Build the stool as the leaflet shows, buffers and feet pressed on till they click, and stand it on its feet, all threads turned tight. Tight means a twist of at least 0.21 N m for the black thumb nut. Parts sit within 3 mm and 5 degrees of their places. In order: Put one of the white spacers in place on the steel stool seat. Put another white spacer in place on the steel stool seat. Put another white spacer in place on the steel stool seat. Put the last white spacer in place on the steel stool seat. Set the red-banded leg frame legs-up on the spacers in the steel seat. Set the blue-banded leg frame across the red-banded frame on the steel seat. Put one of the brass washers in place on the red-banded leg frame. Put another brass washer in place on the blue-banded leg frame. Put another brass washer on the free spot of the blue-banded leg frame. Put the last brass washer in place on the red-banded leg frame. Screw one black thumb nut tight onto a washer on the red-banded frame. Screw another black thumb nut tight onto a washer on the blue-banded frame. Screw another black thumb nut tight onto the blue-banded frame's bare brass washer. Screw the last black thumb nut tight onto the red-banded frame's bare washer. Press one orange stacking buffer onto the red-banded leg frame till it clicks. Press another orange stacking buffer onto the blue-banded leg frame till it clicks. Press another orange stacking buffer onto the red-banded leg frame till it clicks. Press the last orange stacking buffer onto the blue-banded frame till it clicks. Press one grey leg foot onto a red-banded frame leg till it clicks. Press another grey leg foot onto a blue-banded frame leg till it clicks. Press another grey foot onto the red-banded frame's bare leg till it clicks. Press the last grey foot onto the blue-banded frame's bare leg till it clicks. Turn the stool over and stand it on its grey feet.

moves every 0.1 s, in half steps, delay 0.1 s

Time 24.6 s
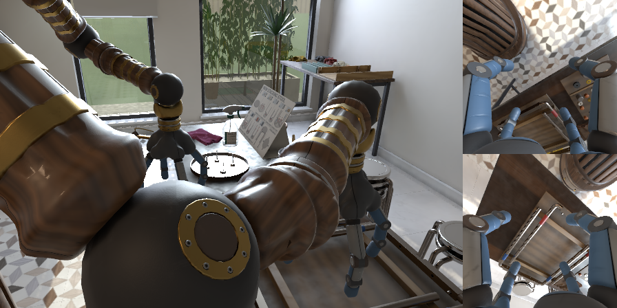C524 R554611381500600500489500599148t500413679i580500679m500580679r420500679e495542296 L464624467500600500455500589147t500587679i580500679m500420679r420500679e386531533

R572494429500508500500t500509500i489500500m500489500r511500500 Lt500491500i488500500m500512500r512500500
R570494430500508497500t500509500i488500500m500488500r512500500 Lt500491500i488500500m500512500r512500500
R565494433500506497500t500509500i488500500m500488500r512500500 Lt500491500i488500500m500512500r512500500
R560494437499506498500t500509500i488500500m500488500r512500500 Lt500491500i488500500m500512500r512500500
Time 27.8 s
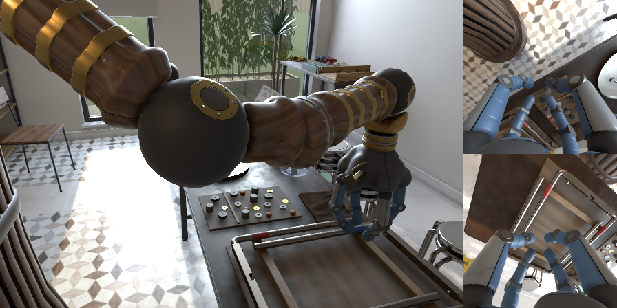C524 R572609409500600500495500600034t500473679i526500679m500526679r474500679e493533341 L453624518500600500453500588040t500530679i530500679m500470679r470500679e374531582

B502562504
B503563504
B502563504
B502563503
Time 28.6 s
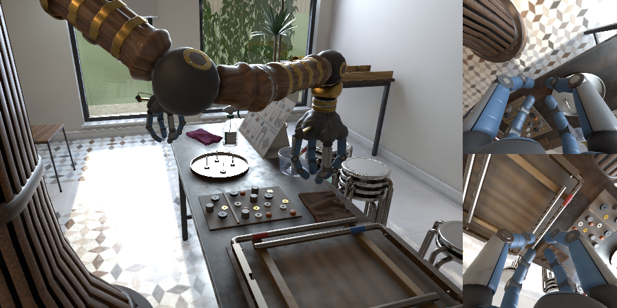C524 R562609466500600500493500600034t500473679i526500679m500526679r474500679e485533391 L441624572500600500451500587040t500530679i530500679m500470679r470500679e361531631

B502554503
B502550503
B502546503
B502542503
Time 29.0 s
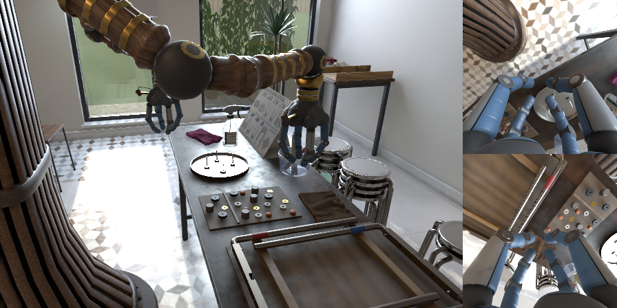C524 R557609491500600500492500600034t500473679i526500679m500526679r474500679e481533416 L435624595500600500450500587040t500530679i530500679m500470679r470500679e354531654

B501537502
R498500497 B501531502
B501526502
B501520501
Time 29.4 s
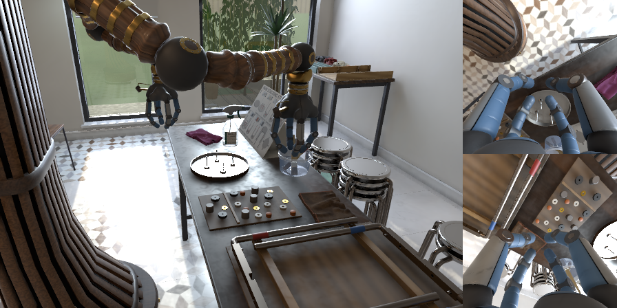C524 R553609508500600500491500600034t500473679i526500679m500526679r474500679e478533434 L431624611500600500450500587040t500530679i530500679m500470679r470500679e350531671

B500514500
B500508500
hold
hold
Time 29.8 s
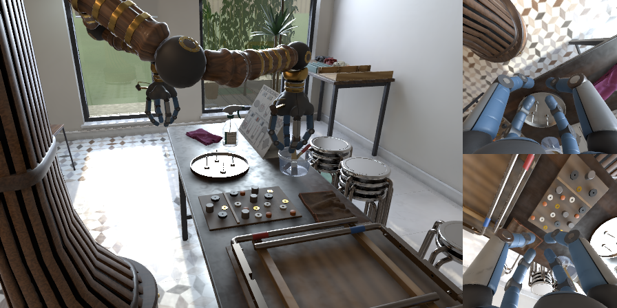C524 R552609513500600500491500600034t500473679i526500679m500526679r474500679e476533440 L429624617500600500450500586040t500530679i530500679m500470679r470500679e348531677

hold
R499504498 L499504498
R498516501e503516508 L498518501e504518499
R496532501e504532505 L497534500e504536499
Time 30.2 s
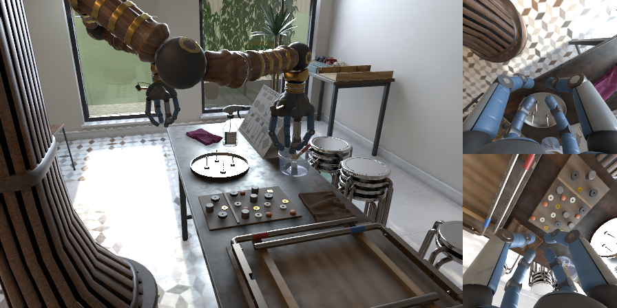C524 R553610512500600500491500600034t500473679i526500679m500526679r474500679e476533441 L429625616500600500450500586040t500530679i530500679m500470679r470500679e348531677

R497546500e502542506 L497544500e504544499
R499546498e503542508 L499546498e504544499
R498542497e502540506 L499544498e504544499
R498538497e502540506 L498540497e504542499
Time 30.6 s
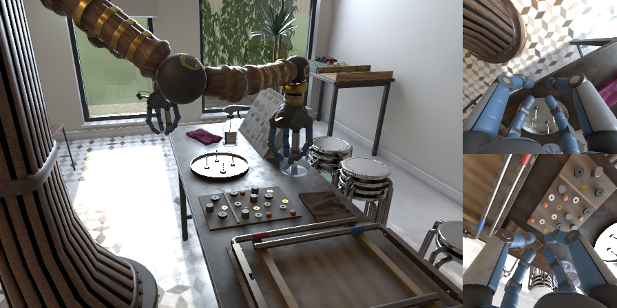C524 R552620513500600500491500600034t500473679i526500679m500526679r474500679e476542441 L429635616500600500450500586040t500530679i530500679m500470679r470500679e348540677

R498538497e502538506 L498536497e504540499
R497536500e504536505 L499534498e504540499
R497536500e504536505 L499536498e504540499
R499530498e505534504 L499532498e504538502
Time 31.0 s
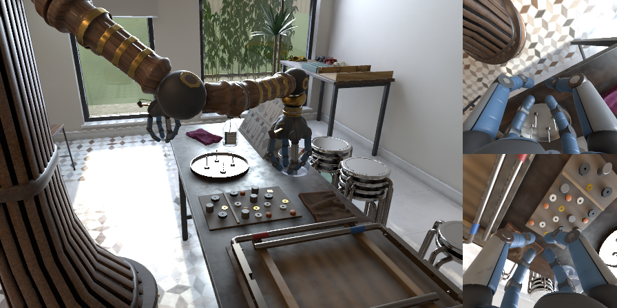C524 R552630513500600500491500600034t500473679i526500679m500526679r474500679e476553441 L429645616500600500450500586040t500530679i530500679m500470679r470500679e348551677

R499518498e505526504 L499518498e504528502
hold
hold
hold
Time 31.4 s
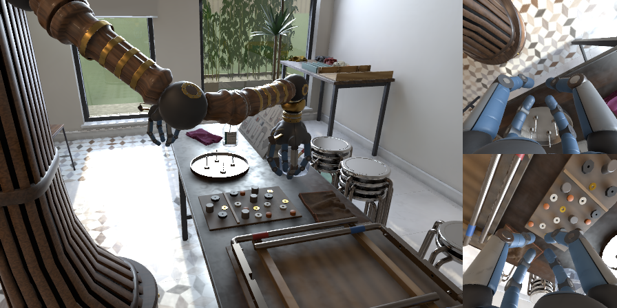C524 R552633513500600500491500600034t500473679i526500679m500526679r474500679e476556441 L429647616500600500450500586040t500530679i530500679m500470679r470500679e348555677

hold
hold
Re510488500
Re519472492
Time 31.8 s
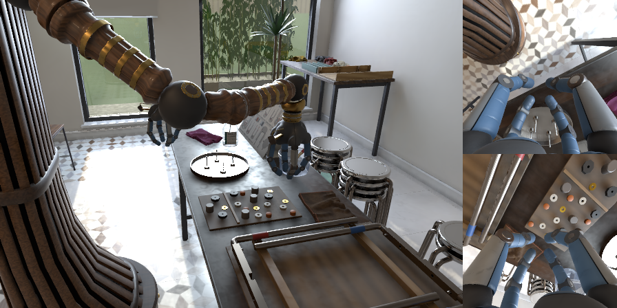C524 R552633513500600500491500600034t500473679i526500679m500526679r474500679e476556441 L429648616500600500450500586040t500530679i530500679m500470679r470500679e348555677

Re523460488
Re525454490
Re524452492
Re524454495
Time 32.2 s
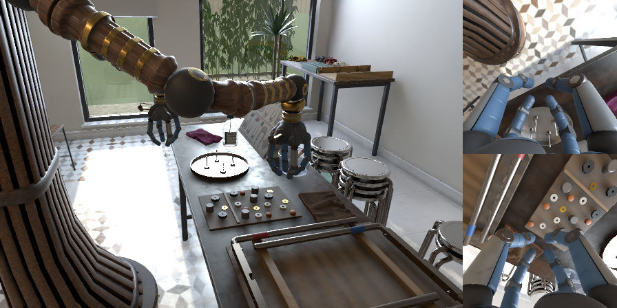C524 R552633513500600500491500600034t500473679i526500679m500526679r474500679e481548438 L429648616500600500450500586040t500530679i530500679m500470679r470500679e348555677

Re525452497
Re524452500
Re522454504
hold
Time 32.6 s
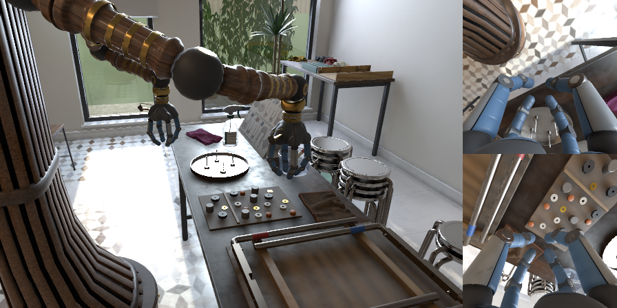C524 R552633513500600500491500600034t500473679i526500679m500526679r474500679e486538436 L429648616500600500450500586040t500530679i530500679m500470679r470500679e348555677

hold
hold
R499500498
R497516500e502504513
R497536502e501514522
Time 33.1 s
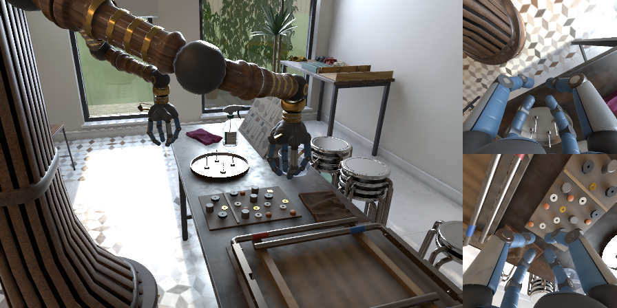C524 R552633513500600500491500600034t500473679i526500679m500526679r474500679e487535436 L429648616500600500450500586040t500530679i530500679m500470679r470500679e348555677

R495556506500498500500e497528530
R494570509e494536536
R497572510e494536539
R496566508502498499500e494534536
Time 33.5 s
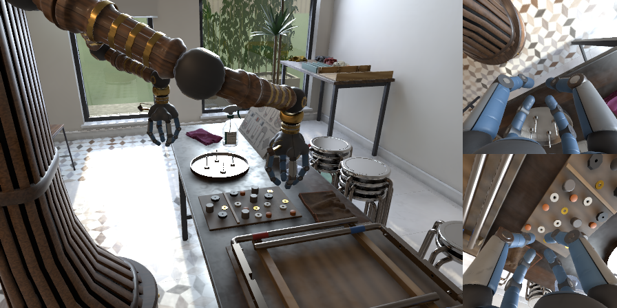C524 R552647514499600500490500600034t500473679i526500679m500526679r474500679e486541443 L429648616500600500450500586040t500530679i530500679m500470679r470500679e348555677

R495552506
R495538504
R497518500499500498500
hold
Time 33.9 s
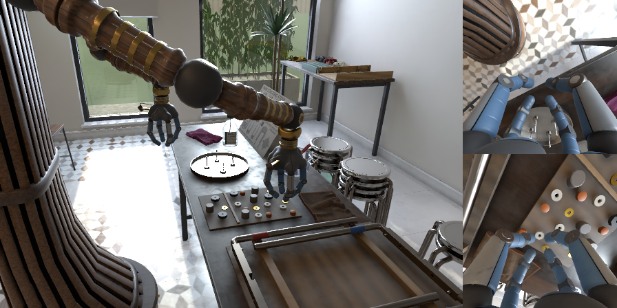C524 R551658516500600500489500599034t500473679i526500679m500526679r474500679e485546447 L429648616500600500450500586040t500530679i530500679m500470679r470500679e348555677

hold
hold
hold
R499518498
R500536497
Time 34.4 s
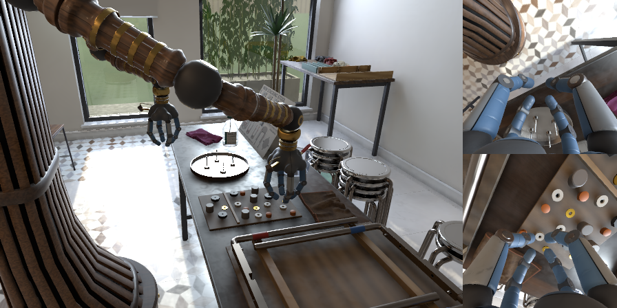C524 R551658516500600500489500599034t500473679i526500679m500526679r474500679e485546447 L429648616500600500450500586040t500530679i530500679m500470679r470500679e348555677

R499538498
R499532498
R497524500
R499516498
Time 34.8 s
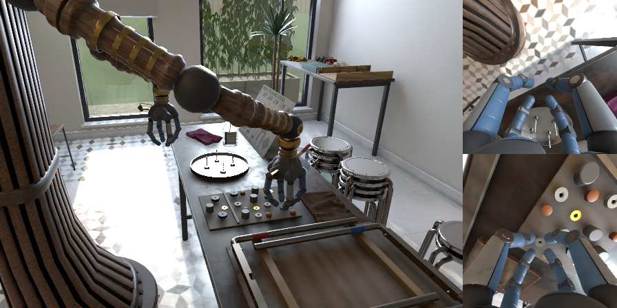C524 R552666516500600500489500599034t500473679i526500679m500526679r474500679e483550451 L429648616500600500450500586040t500530679i530500679m500470679r470500679e348555677

hold
hold
hold
R496502498t500505500i494500500m500494500r506500500
Rt500511500i489500500m500489500r511500500
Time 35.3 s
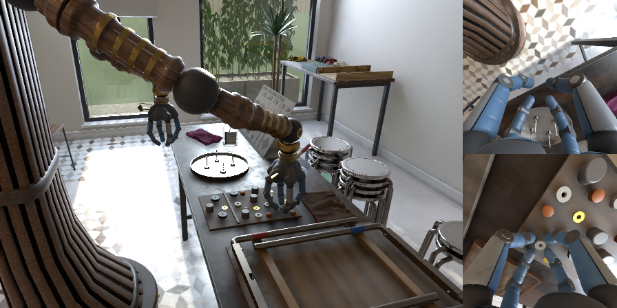C524 R552668516500600500489500599034t500473679i526500679m500526679r474500679e483551453 L429648616500600500450500586040t500530679i530500679m500470679r470500679e348555677

Rt500503499i495500498m500495498r505500498
R500502497t500506497i488500495m500490495r510500495 L499498498
R500500500t500508496i487500494m500488494r512500494
Ri488500495
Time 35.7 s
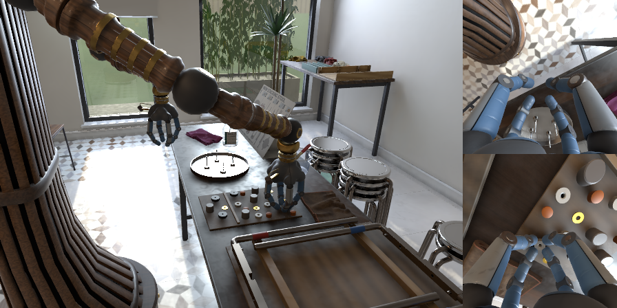C524 R552669516500600500489500599018t500481678i519500678m500518677r481500678e483551453 L429648616500600500450500586040t500530679i530500679m500470679r470500679e348555677

Rm500489495
Ri488501494
R499498498r511500494
R499488498
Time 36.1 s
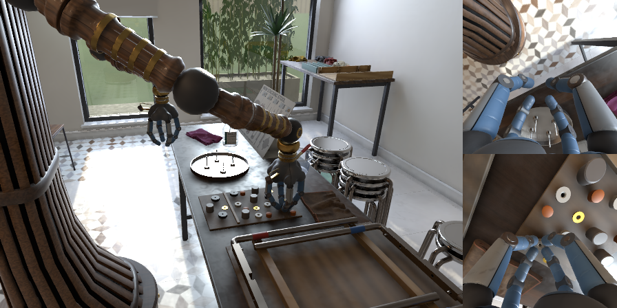C524 R552668516500600500489500599017t500481678i518500678m500518678r482500678e483551452 L429648616500600500450500586040t500530679i530500679m500470679r470500679e348555677

R498476497e506486495
R498464497e509480489
R496454501e509478486
R483440514e510476483
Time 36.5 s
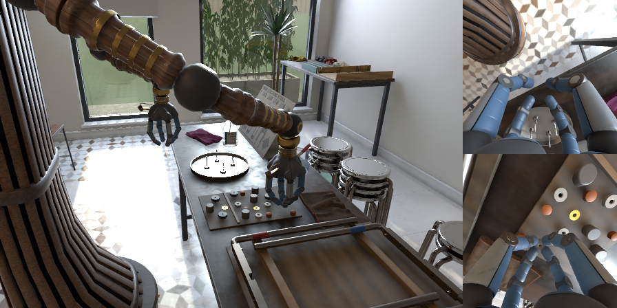C524 R551661516500600500489500599017t500481678i518500678m500518678r482499678e484547448 L429648616500600500450500586040t500530679i530500679m500470679r470500679e348555677

R471432531e511476485
R453444551e508484497
R439460566e507492513
R432472573e506498525
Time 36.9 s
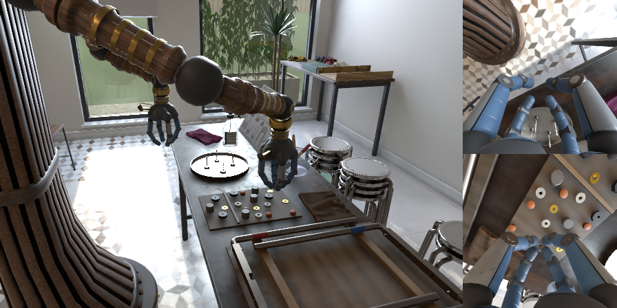C524 R542649527501600500489500599017t500481678i518500678m500518678r482499678e486543445 L429647616500600500450500586040t500530679i530500679m500470679r470500679e348555677

R430482575e505502531
R430486575e504506536
R430488575i489500494r511501494e503508542
R430490575e503508545
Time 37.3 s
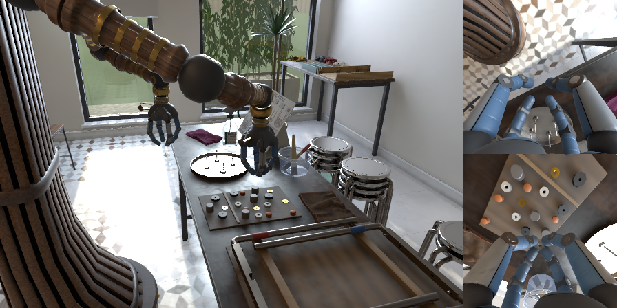C524 R528646542501600500489500599017t500481678i518500678m500518678r482499678e486543450 L429648616500600500450500586040t500530679i530500679m500470679r470500679e348555677

R430492575e503506549
R430492575
R430494575
R432496573
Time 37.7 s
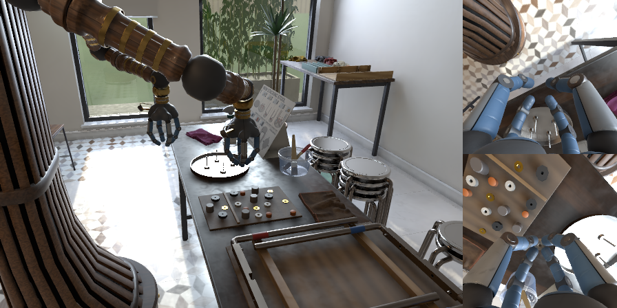C524 R511644561500600500489500599017t500481678i518500678m500518678r482500678e487546463 L429648616500600500450500586040t500530679i530500679m500470679r470500679e348555677

R429496573e496508562
R429498573e495506565
R432498573e492508567
R432500573e487510571
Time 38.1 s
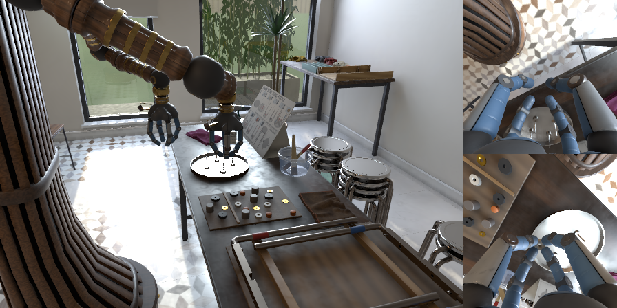C524 R496644578500600499489501599017t500481678i518500678m500518678r482500678e485548478 L429648616500600500450500586040t500530679i530500679m500470679r470500679e348555677

R432504573e483510572
R433510571e480512571
R438514564e477512568
R455520547e479512552
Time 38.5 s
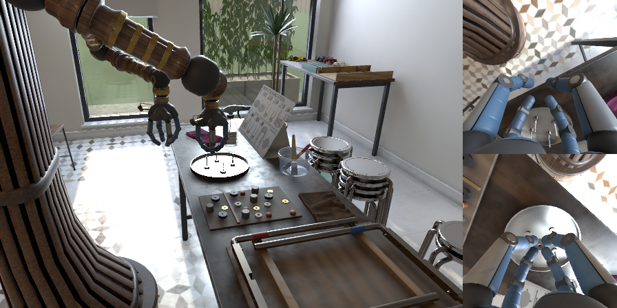C524 R481647594500600499489501599017t500481678i518500678m500518678r482500678e481550493 L429648616500600500450500586040t500530679i530500679m500470679r470500679e348555677

R473522527
R487514509
hold
hold
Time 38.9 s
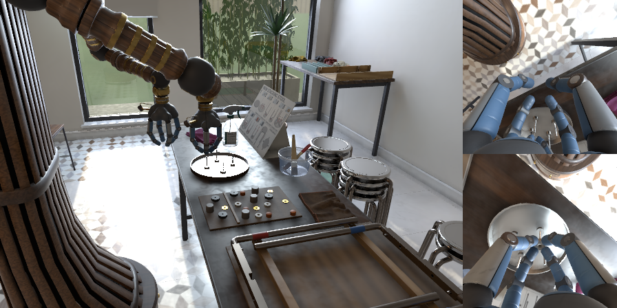C524 R477650598500600499489501599017t500481678i518500678m500518678r482500678e479552498 L429648616500600500450500586040t500530679i530500679m500470679r470500679e348555677

hold
R500510500
R500520503
R498518501
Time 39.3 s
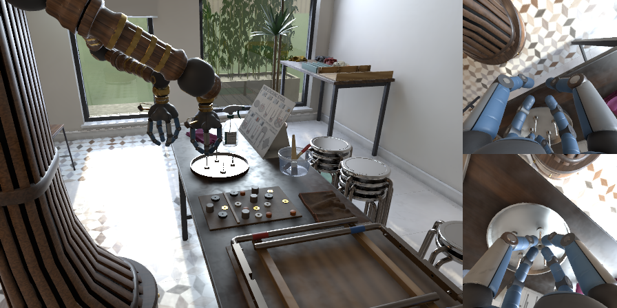C524 R478652599500600500489500599017t500481678i518500678m500518678r482500678e478552498 L429648616500600500450500586040t500530679i530500679m500470679r470500679e348555677

R499512498
R499512498
R498510497
R498506497
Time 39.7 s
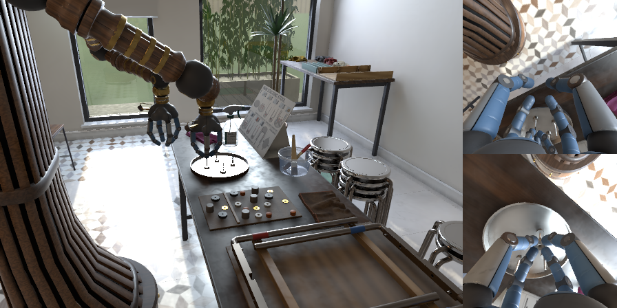C524 R478655599500600500489500599017t500481678i518500678m500518678r482500678e477554499 L429648616500600500450500586040t500530679i530500679m500470679r470500679e348555677

hold
hold
hold
R499512498
R499528498
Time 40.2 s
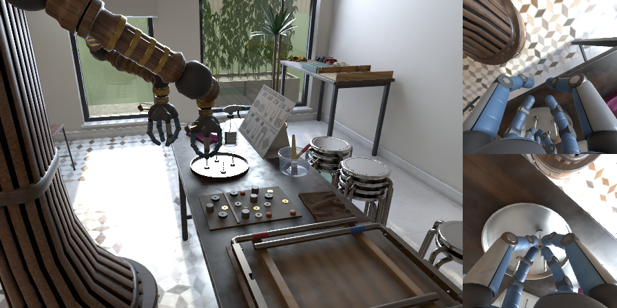C524 R478656599500600500489500599017t500481678i518500678m500518678r482500678e476554499 L429648616500600500450500586040t500530679i530500679m500470679r470500679e348555677

R498534497
R499532498e489508513
R500526497m501489494r511502494e491504511
R499516498
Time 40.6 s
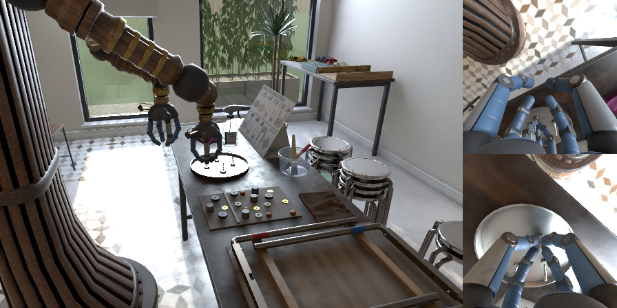C524 R477663599500600500489500599017t500481678i518500678m500518678r482500678e474557501 L429648616500600500450500586040t500530679i530500679m500470679r470500679e348555677

R498508497
R498502497
hold
hold
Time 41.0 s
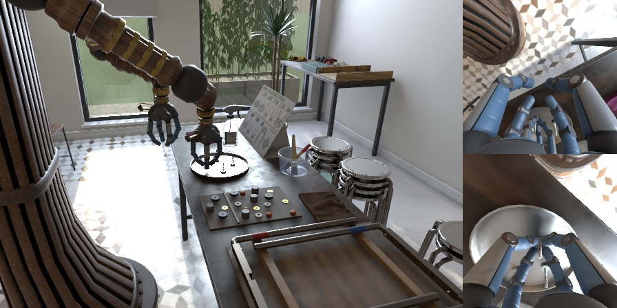C524 R478666599500600500489500599017t500482678i518500678m500518678r482500678e473557501 L429648616500600500450500586040t500530679i530500679m500470679r470500679e348555677

R499496498t500503498i494500497m500494497r506500497
Rt500501500i499500500m500499500r501500500
Rt500499500i501500500m500501500r499500500
R499496498t500498500i501500500m500502500r498500500
R499478498t500498499i502500499m500502499r498500499
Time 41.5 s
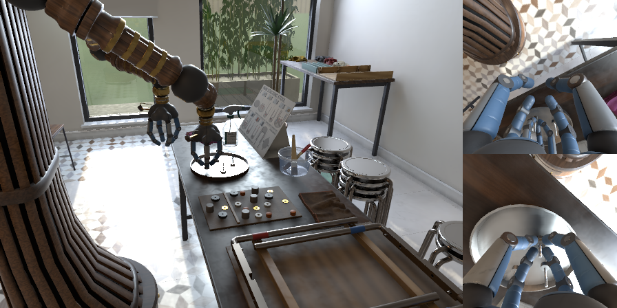C524 R478665599500600500489500599021t500480679i520500679m500520679r480500679e473557501 L429648616500600500450500586040t500530679i530500679m500470679r470500679e348555677

R499458498t500497499i503500499m500503499r497500499
R499442498t500495500i506500500m500506500r494500500
R500434493e523474488
R509430479500502500500t500497501r496500501e529470475
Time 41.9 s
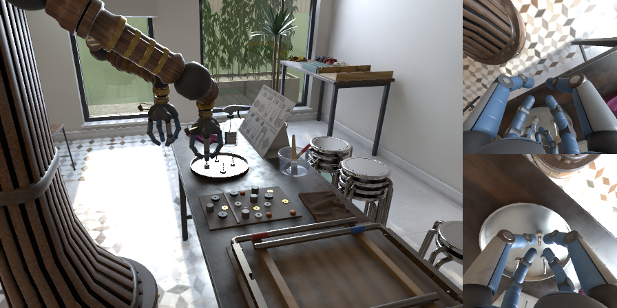C524 R478654599500600500489500599030t500475678i525500678m500525678r475500678e477553498 L429648616500600500450500586040t500530679i530500679m500470679r470500679e348555677

R518434463500508500500e527476459
R532454438498512501500e523488439
R541478416500516503500e518498423
R547492407501518502500e513502415
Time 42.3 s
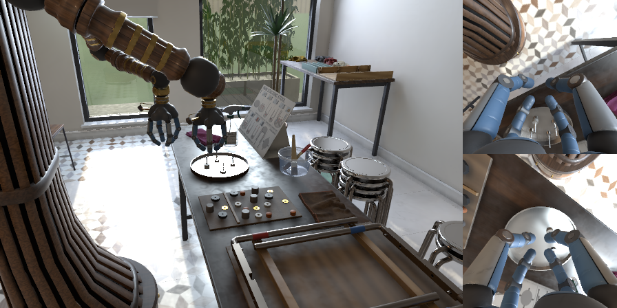C524 R483644589501600500496500600033t500474679i527500679m500526678r474500679e482550489 L429648616500600500450500586040t500530679i530500679m500470679r470500679e348555677

R546496406498518501500e508502418
R544500407498518501500e503502422
R545500408498518501500e500500421
R545498408498518501500e497500424
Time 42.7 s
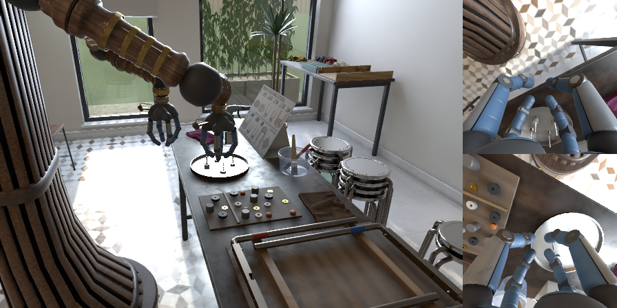C524 R494643568500600501510499599033t500474679i527500679m500526678r474500679e484551468 L429648616500600500450500586040t500530679i530500679m500470679r470500679e348555677

R545498408499518498500e493498426
R547496407499518498500e492496427
R547496407498518501500e490496431
R545496408498518501500e488494435
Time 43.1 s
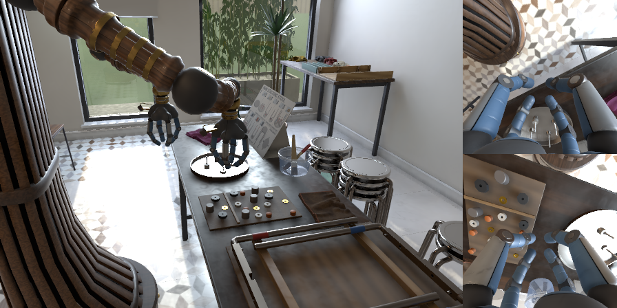C524 R504643548500600501524499597033t500474679i527500679m500526678r474500679e482550450 L429648616500600500450500586040t500530679i530500679m500470679r470500679e348555677

R546494410500520500500e486492436
R546492410500520500500e486492439
R545492408498518501500e484490440
R545494408500518500500e483490446
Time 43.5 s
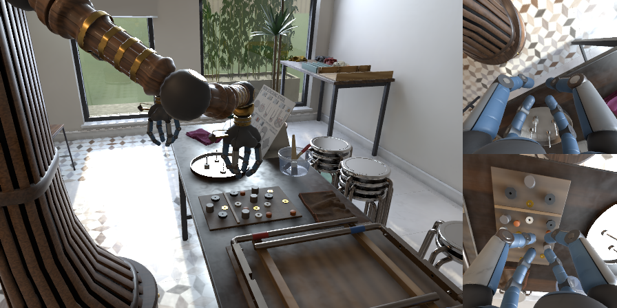C524 R516642525500600501540500592033t500474679i527500679m500526678r474500679e478548431 L429648616500600500450500586040t500530679i530500679m500470679r470500679e348555677

R545500408499518498500
R543508412499516498500
R540514422500514500500
R527522446500512500500
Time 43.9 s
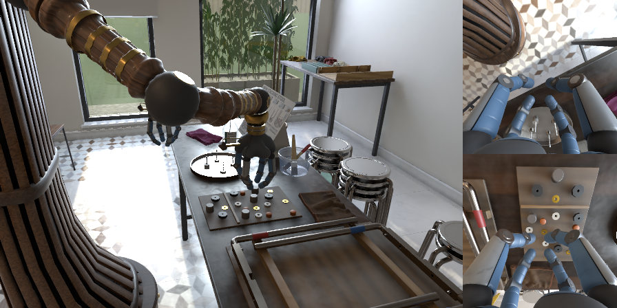C524 R525643508500600501550499587033t500474679i527500679m500526678r474500679e474548422 L429648616500600500450500586040t500530679i530500679m500470679r470500679e348555677

R514528468
R505518486497502500500e504500505
R500504497
hold
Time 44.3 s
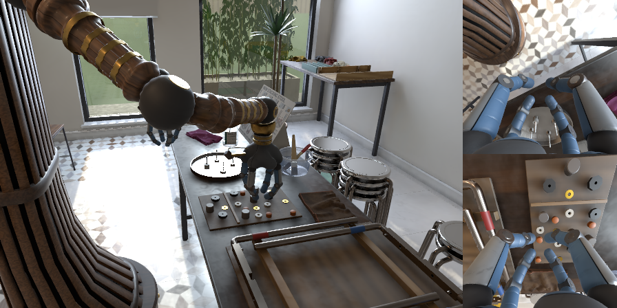C524 R529647502500600500554500584033t500474679i527500679m500526678r474500679e472549419 L429648616500600500450500586040t500530679i530500679m500470679r470500679e348555677

hold
hold
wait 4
Rt500495502i506500502m500505502r493500503
Rt500476507i533500508m500525507r467500508
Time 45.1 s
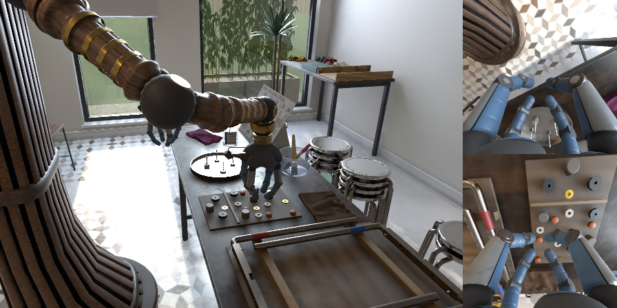C524 R529647502500600500554500584033t500474679i527500679m500526678r474500679e472549419 L429648616500600500450500586040t500530679i530500679m500470679r470500679e348555677

Rt500448507i578500502m500554507r422500502
Rt500430499i596500485m500569500r404500485
Rt500445493i583500471m500558493r417500471
Rt500468492
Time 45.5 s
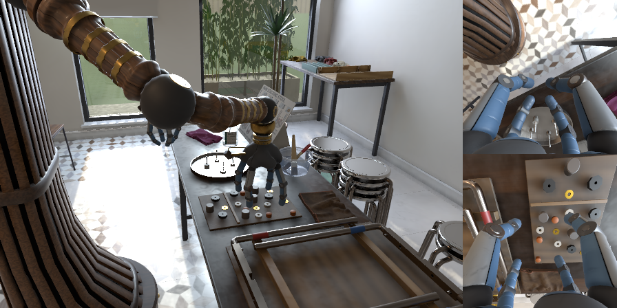C524 R529647502500600500554500584159t500409685i613500678m500587685r386500679e472549419 L429648616500600500450500586040t500530679i530500679m500470679r470500679e348555677

hold
Ri506500494r494500494
Rt500501500
Rt500512500m500495500
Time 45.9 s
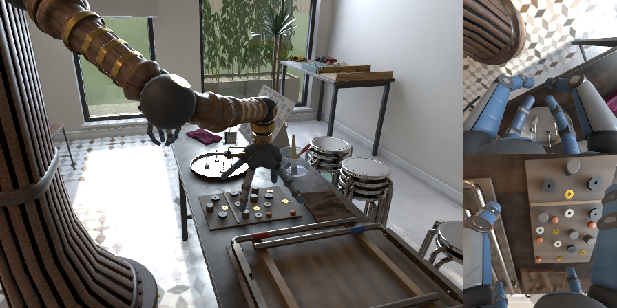C524 R529647502500600500554500584195t500389679i644500659m500609679r356500659e472549419 L429648616500600500450500586040t500530679i530500679m500470679r470500679e348555677

R497498500t500514500m500489500
Rt500511500m500488500
Rt500507500m500489500
Rt500505500m500489500
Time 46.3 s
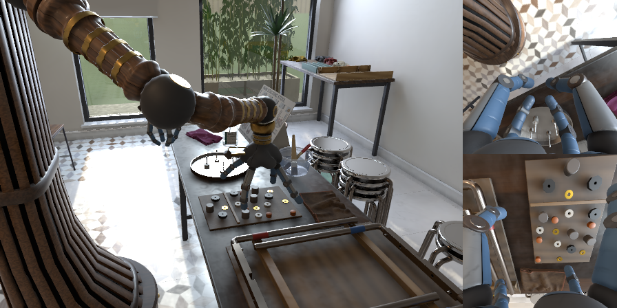C524 R529647502500600500554500584174t500404679i646500657m500597679r360500662e472549419 L429648616500600500450500586040t500530679i530500679m500470679r470500679e348555677

Rt500504500m500489500
Rt500505500m500489500
Rt500507500m500489500
R499500498t500508500m500489500
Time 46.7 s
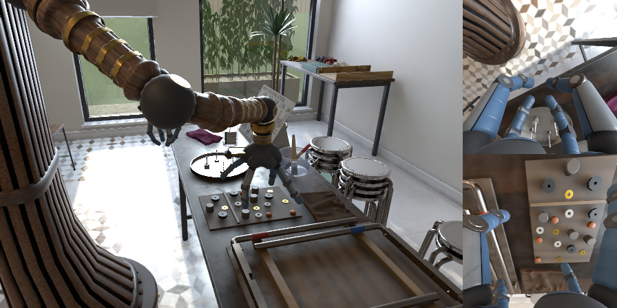C524 R529647502500600500554500584153t500411679i646500657m500583679r360500662e472549419 L429648616500600500450500586040t500530679i530500679m500470679r470500679e348555677

R499504498t500508500m500489500
R499506498t500508500m500489500
R497508500t500508500m500488500
R497510500t500508500m500488500
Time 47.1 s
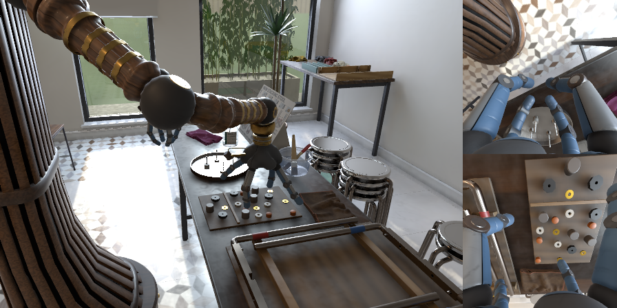C524 R529648502500600500554500584132t500420679i646500657m500572679r360500662e472549419 L429648616500600500450500586040t500530679i530500679m500470679r470500679e348555677

R499512498t500508500m500488500
R499512498t500509500m500488500
R497512500t500511500m500487500
R497514500t500512500m500487498
